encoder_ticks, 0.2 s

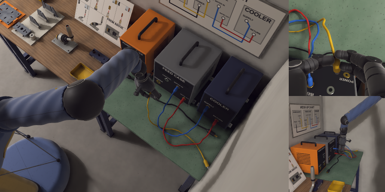R joints -4 127 -29 112 -50 10 42, 486 -809 960, 3 -21 -98, 34 92 -19, 5, tips 0 -17 158, 15 4 160, -15 17 161. Torso joints 640. Base. Camera -155 -974 2281, 43 13 -90, 28 -96 -1
2005,3490,1724,3324,1480,2165,2522,5,0,-17,158,15,4,160,-15,17,161,640,0,0,2048

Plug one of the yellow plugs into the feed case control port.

1959,3481,1765,3287,1462,2166,2550,0,0,-4,151,15,-6,154,-15,5,155,640,0,0,2048
